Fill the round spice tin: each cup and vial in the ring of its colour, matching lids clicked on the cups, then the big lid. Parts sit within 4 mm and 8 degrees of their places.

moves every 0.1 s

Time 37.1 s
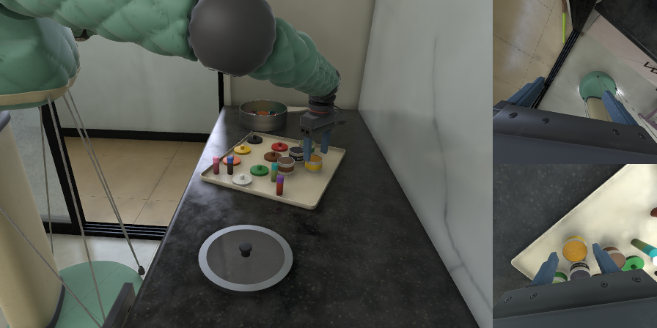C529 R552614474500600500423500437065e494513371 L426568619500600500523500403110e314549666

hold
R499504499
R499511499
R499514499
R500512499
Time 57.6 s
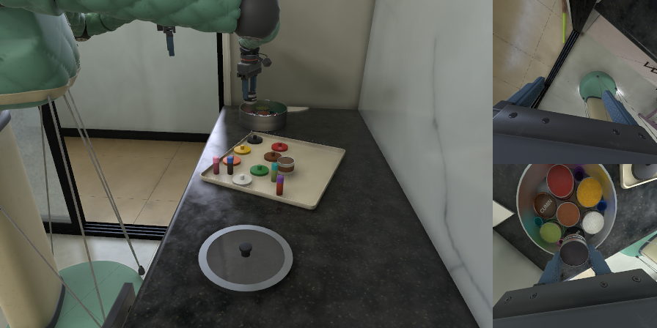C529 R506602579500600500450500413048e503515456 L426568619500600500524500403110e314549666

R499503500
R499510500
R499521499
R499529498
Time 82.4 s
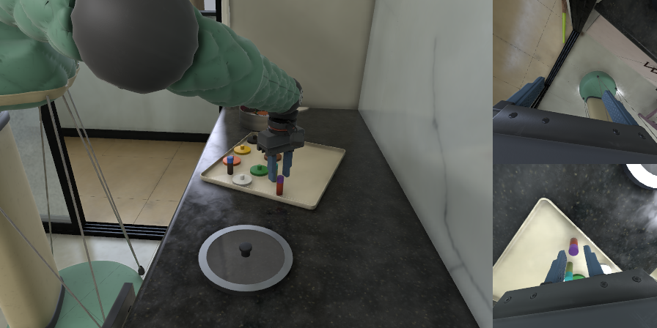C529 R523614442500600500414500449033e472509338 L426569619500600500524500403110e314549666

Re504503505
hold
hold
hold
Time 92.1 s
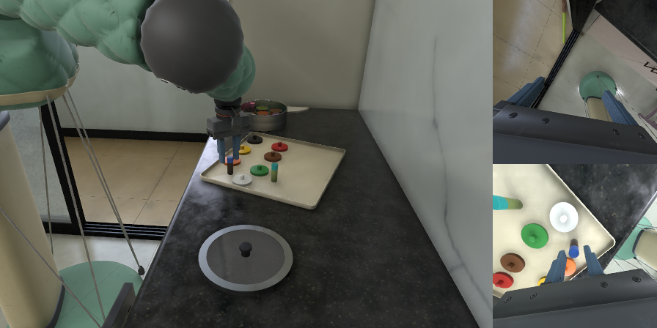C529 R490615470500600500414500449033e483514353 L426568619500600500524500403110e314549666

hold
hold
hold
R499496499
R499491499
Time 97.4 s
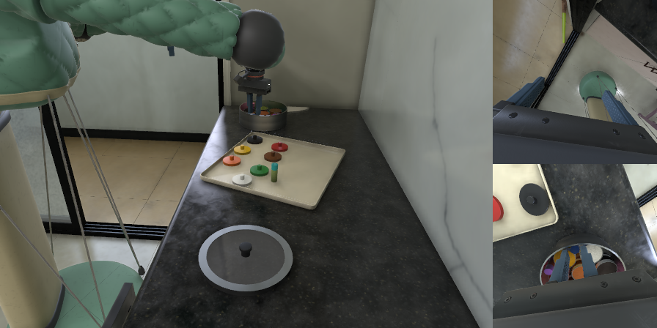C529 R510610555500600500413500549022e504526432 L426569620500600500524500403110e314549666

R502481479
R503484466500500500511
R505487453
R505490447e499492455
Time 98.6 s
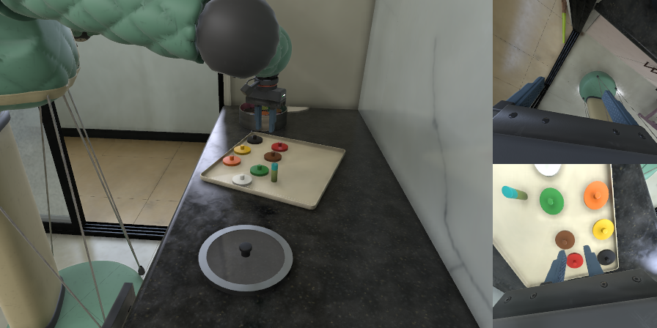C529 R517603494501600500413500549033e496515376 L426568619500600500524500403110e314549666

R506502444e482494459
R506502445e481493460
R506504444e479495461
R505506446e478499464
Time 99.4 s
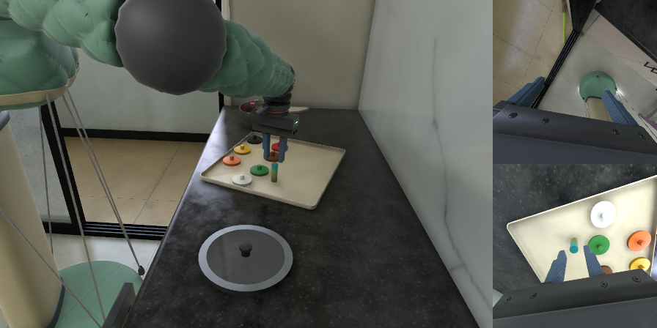C529 R520608458500600500413500549033e479512346 L426568619500600500524500403110e314549665

R500505496
hold
R499499499
hold
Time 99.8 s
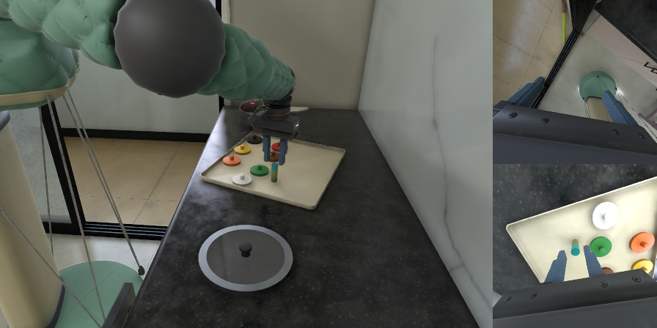C529 R521609457500600500413500549033e478513345 L426569620500600500524500403110e314549666

hold
hold
R499504499
R499509499
R499512499
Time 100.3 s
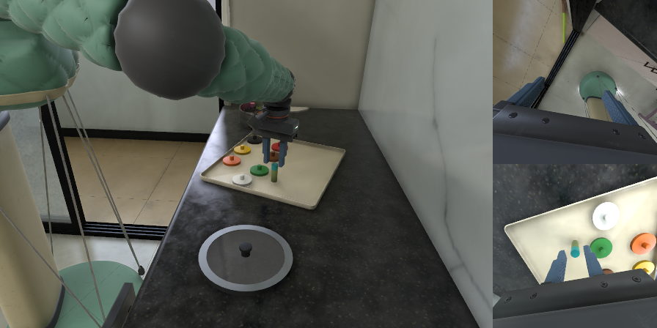C529 R521611457500600500413500549033e478514346 L426569619500600500524500403110e314549666

R499511499
hold
R500501499
hold
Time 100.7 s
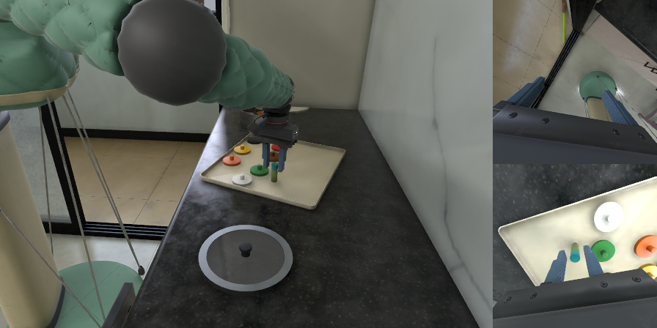C529 R521615457500600500413500549033e478515346 L426568619500600500524500403110e314549665

hold
R499499499500500500476
hold
hold
hold
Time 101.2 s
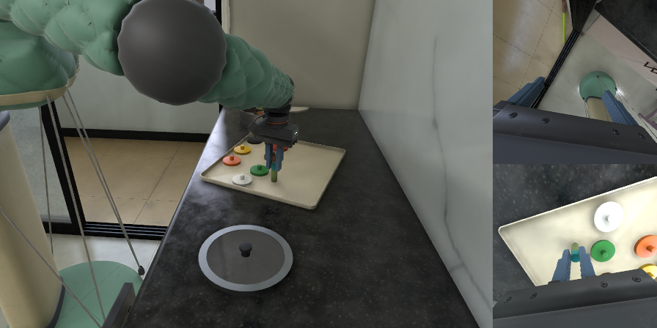C529 R520615457500600500413500549017e478515346 L426569619500600500524500403110e314549666

R500498499
R500494499
R499488501
R499480507
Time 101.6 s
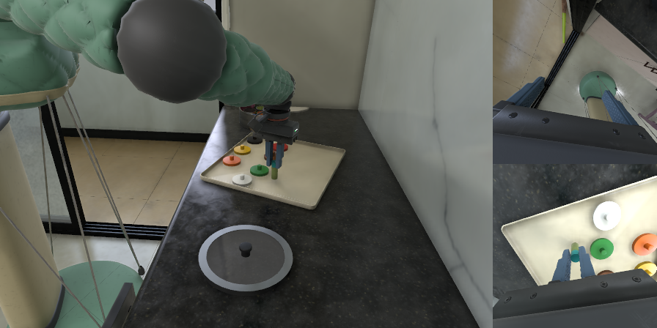C529 R521613458500600500413500549016e478514346 L426569619500600500524500403110e314549666

R500475516
R500475531e519492525
R501478544
R502481551
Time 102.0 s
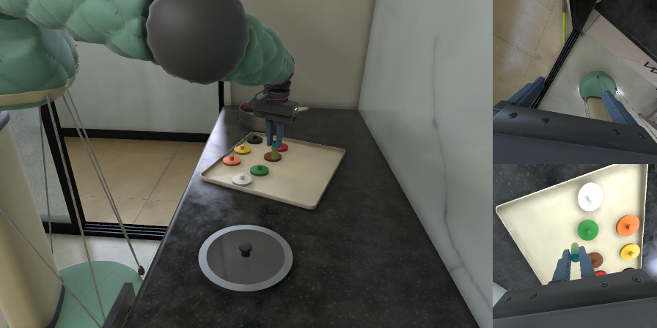C529 R521602472500600500413500549016e485511354 L426569619500600500524500403110e314549666

R502485554
R502487554
R501489554e524502552
R501490554e522501553
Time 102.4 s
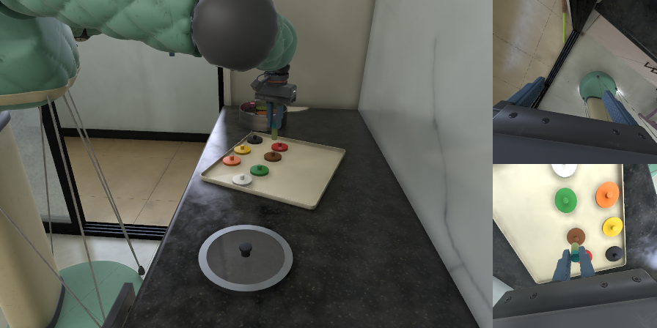C529 R523598495500600500413500549016e495512373 L426569620500600500524500403110e314549666

R501491555e520503555
R501492555e517505555
R501494555e515505556
R502494554
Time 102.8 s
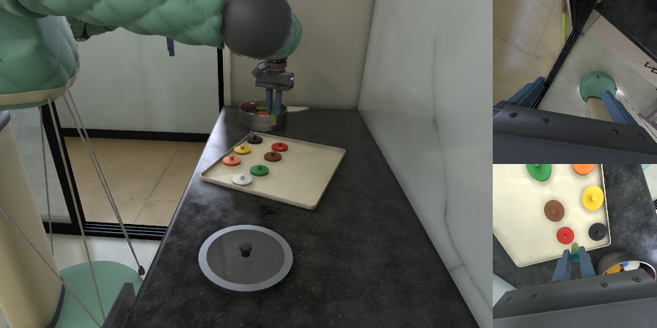C529 R524595516500600500413500549016e502513394 L426569620500600500524500403110e314549666

R502494555
R502495555
R501496555
R501497555
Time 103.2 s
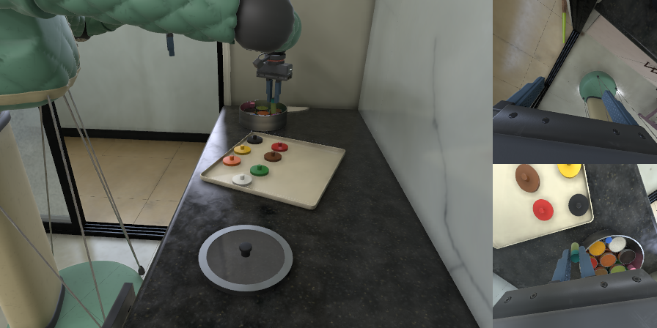C529 R526594542500600500413500549016e506514416 L426569620500600500524500403110e314549666

R501497555
R502497554
R502498555
R502500554
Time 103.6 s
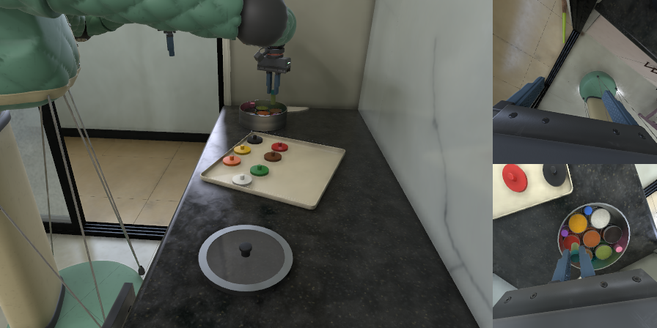C529 R527594562500600500413500549016e506516439 L426569620500600500524500403110e314549666

R501501554
R501502547
R501503539
R501505526
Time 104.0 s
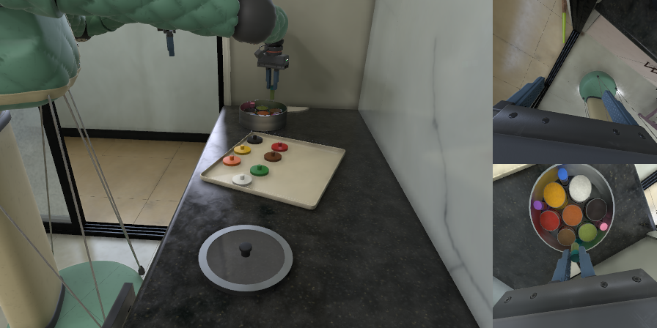C529 R528596585500600500413500549016e502518461 L426569620500600500524500403110e314549666

R501505513
R500503504
hold
hold
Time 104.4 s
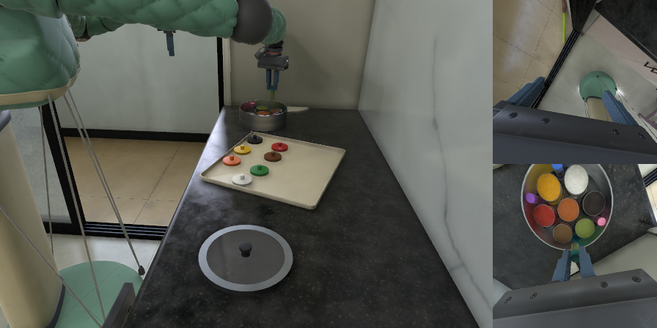C529 R528597587500600500413500549016e501519465 L426568619500600500523500403110e315549666

hold
R499505499
R499512500
R499523500
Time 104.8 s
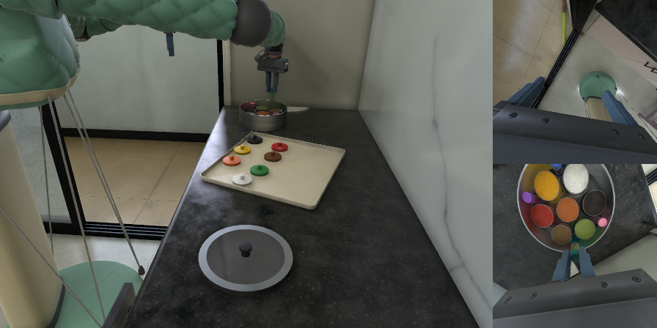C529 R528601588500600500413500549016e500520465 L426569620500600500524500403110e314549666

R500529500
R500528499
R499521499
R499515499
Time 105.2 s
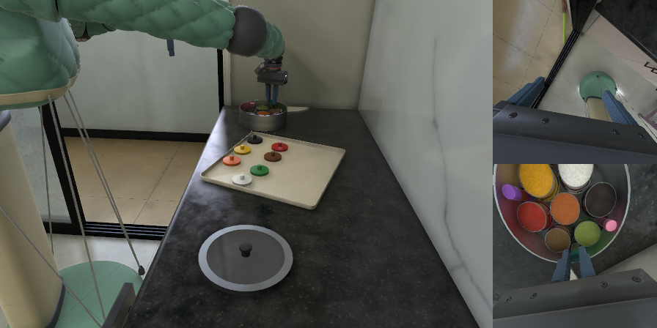C529 R528612588500600500413500549016e498526467 L426569620500600500524500403110e314549666

R499511499
R499505499
R499501499
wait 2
R499499499500500500510
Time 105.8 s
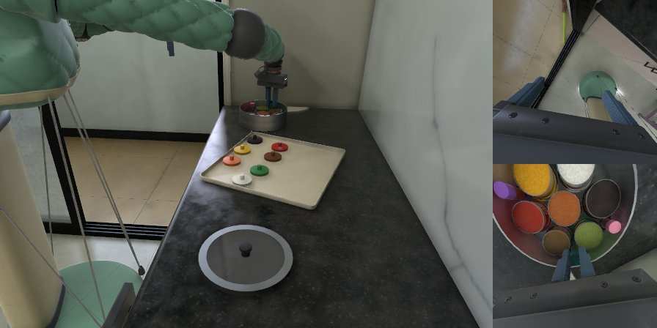C529 R528615588500600500413500549016e497528468 L426569619500600500524500403110e314549666

R499499499500500500506
hold
hold
hold
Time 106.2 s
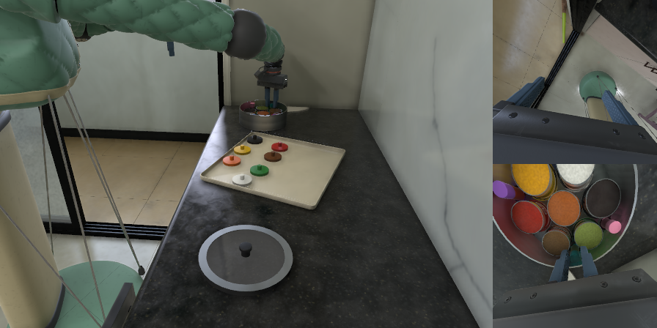C529 R528615588500600500413500549022e497528468 L426569620500600500524500403110e314549666

hold
hold
hold
R499494499
R499488499
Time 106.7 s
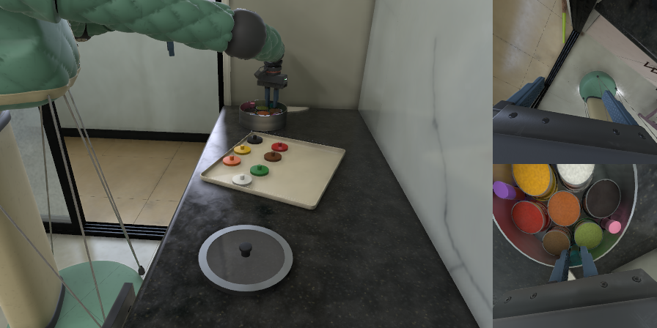C529 R528614588500600500413500549022e497528468 L426569620500600500524500403110e314549666

R499482496
R497479492500499500500
R495479483500495500500
R492483472500489500500
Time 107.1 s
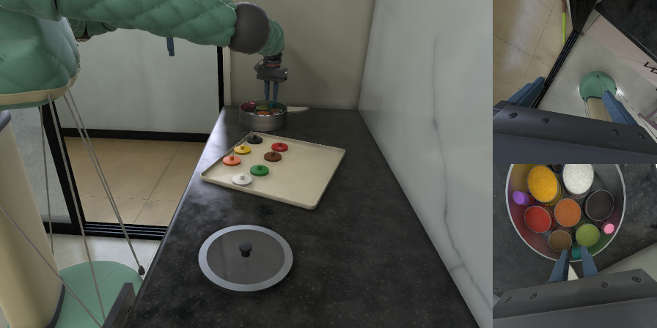C529 R527607585500600500412500547022e500524463 L426569620500600500524500403110e314549666

R490489463500484500505
R488494460500481501500e509493469
R488497459500480501500e507496466
R488498460500479500500e505499467
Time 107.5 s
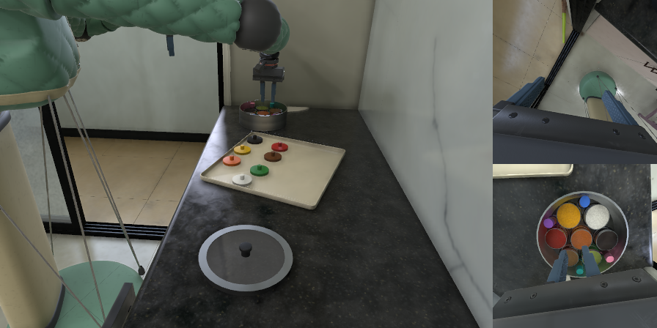C529 R523604569500600500403500523027e504520447 L426568619500600500524500403110e314549666

R488500460500479500500e504499468
R488501460500479500500
R488503460499480501500
R488504460499480501500
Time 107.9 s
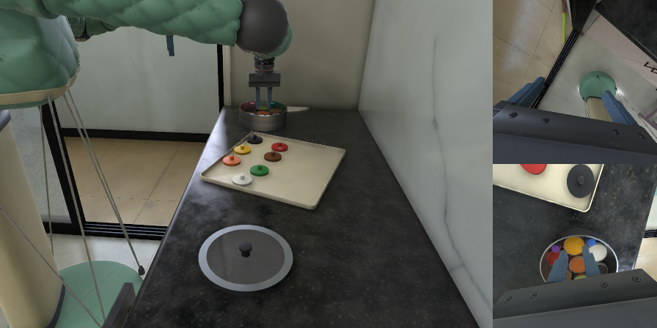C529 R518605553501600500400501493027e506518431 L426569619500600500524500403110e314549666

R489505459500480500500
R489505460500480500500
R489506460500480500500
R488508462500481501500
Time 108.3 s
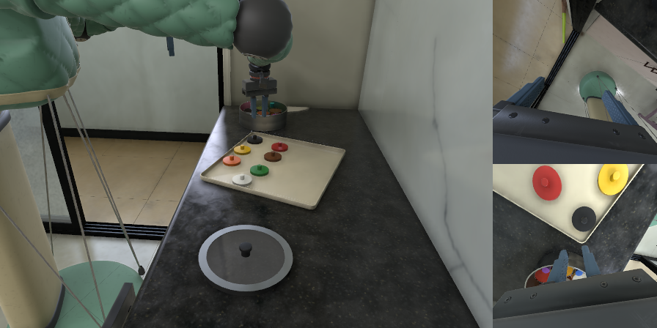C529 R513608537501600500407501464027e505517415 L426568619500600500524500403110e314549666

R489512467500485501500
R492515474500490500500
R495516483
R497515492
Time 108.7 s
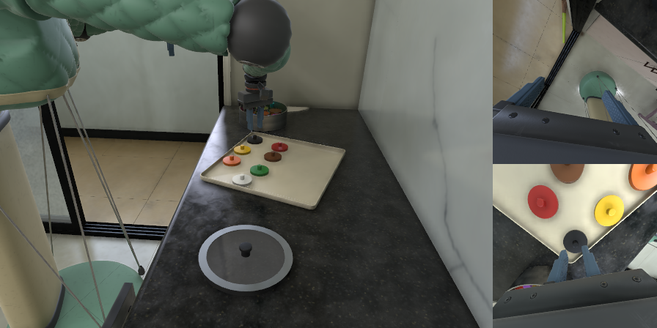C529 R510614526500600500414501450027e504519406 L426568619500600500524500403110e314549666

R499511498
hold
R500499499500500500500
hold
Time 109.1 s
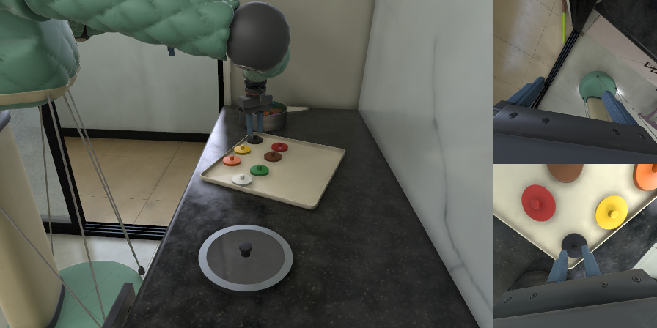C529 R510617526500600500413500450027e503521406 L426569620500600500524500403110e314549666

hold
R500504499
R500510500
R500513500
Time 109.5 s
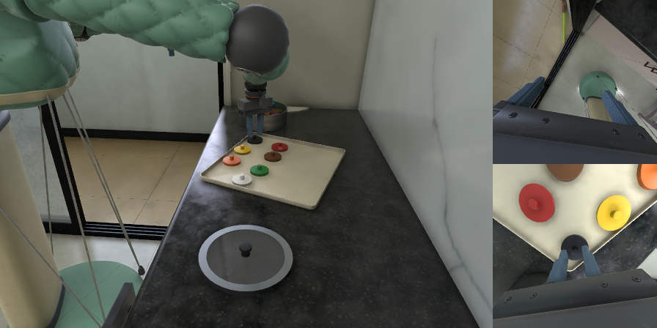C529 R510620526500600500413500450027e503522407 L426569619500600500524500403110e314549666

R499512499e500506509
R499507498
R499501499
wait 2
R499500499500500500479
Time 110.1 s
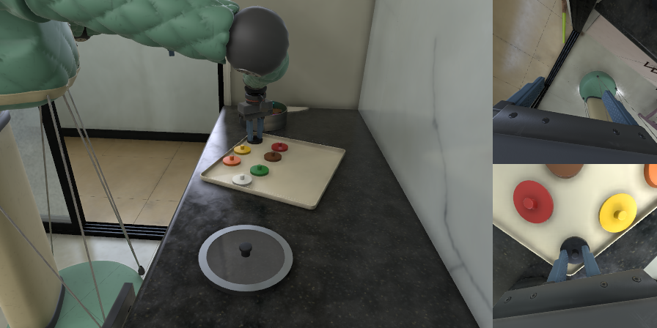C529 R510623526500600500413500450027e503523408 L426569619500600500524500403110e314549666

hold
hold
hold
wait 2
R500499499
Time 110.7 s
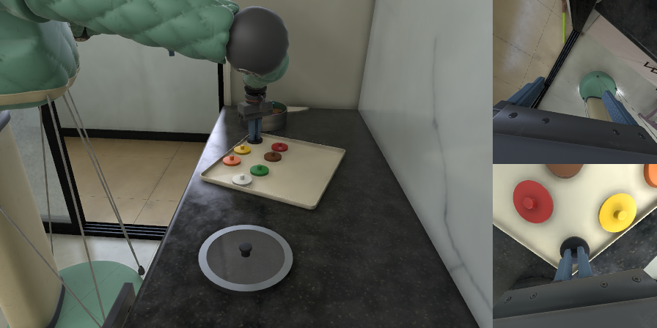C529 R510623526500600500413500450011e503523408 L426569620500600500524500403110e314549666

R500495499
R499489500
R498477504
R498469510
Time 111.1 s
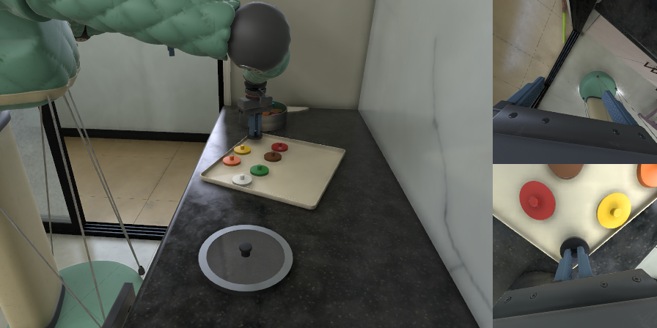C529 R510617527500600500413500450011e504521408 L426569620500600500524500403110e314549666

R498466523
R496468536
R495474545
R496479550
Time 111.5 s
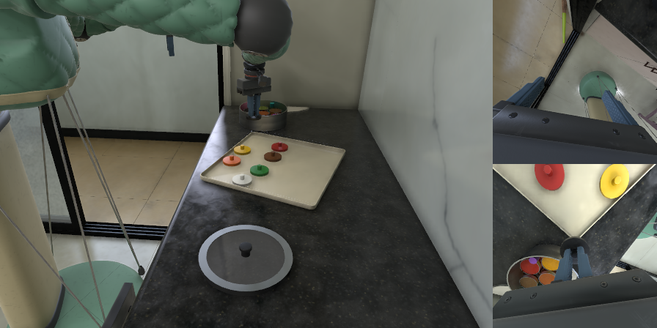C529 R509607540500600500413500450011e506516419 L426569620500600500524500403110e314549666

R495485551
R495489550
R495493551
R495496550e493504556
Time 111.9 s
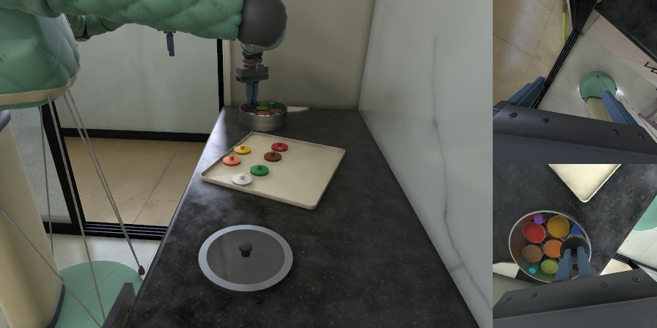C529 R508602563500600500413500450011e506516439 L426569620500600500524500403110e314549666

R495501543e492505550
R496504536
R497507523
R499506511
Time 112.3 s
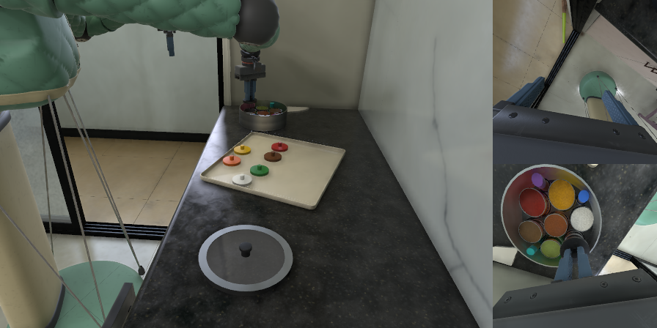C529 R506605579500600500413500450011e503518455 L426569620500600500524500403110e315549666

R500503502
hold
hold
hold
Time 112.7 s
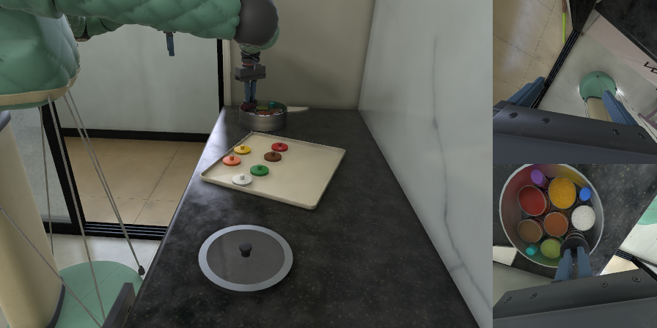C529 R507605579500600500413500450011e503518456 L426568619500600500524500403110e315549666

R499505500
R498512500
R498519499
R499521499
